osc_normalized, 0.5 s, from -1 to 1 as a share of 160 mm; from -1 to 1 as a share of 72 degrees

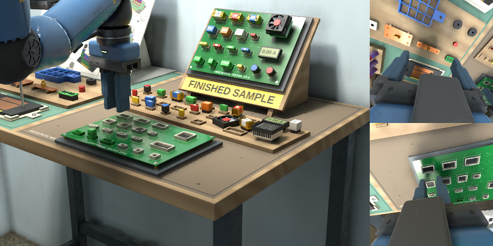R 420 -141 875, -1 0 -100, -10 -100 0, 24. L 532 174 956, 9 -1 -100, 14 -99 2, 94. Base. Camera -413 -874 1217, 78 53 -33, 56 -83 -2

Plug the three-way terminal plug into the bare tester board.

[0.638, 0.141, 0.002, 0.004, -0.004, -0.011, 0.49, 0.000, 0.000, 0.000, 0.000, 0.000, 0.000, -1.00, 0.000, 0.000, 0.000]
